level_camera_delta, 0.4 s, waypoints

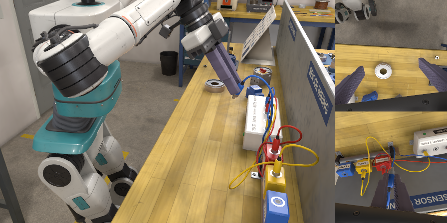R 162 277 638, 54 83 -13, 50 -19 84, 13. L 104 264 1299, 0 100 0, 7 0 100, 128. Base. Camera 548, 0 48 88, 100 0 0

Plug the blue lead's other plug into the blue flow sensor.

R519511352471480474487 L500500500500500500500
